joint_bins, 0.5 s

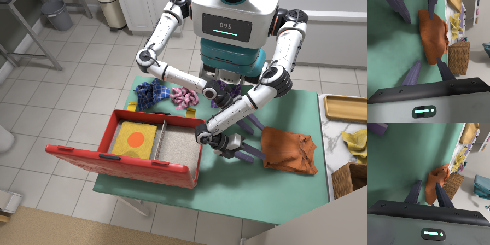R joints 77 9 -100 99 -124 24 101, 392 238 38, 12 83 -54, -13 55 82, 47. L joints 94 4 -127 56 88 -111 -121, 519 275 40, -19 80 -57, -13 56 82, 54. Torso joints 282. Base. Camera 917 225 932, -43 -28 -86, -41 91 -9

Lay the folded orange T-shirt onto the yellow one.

126 121 128 123 120 128 137 95 130 136 127 138 127 130 131 108 128 128 128 128
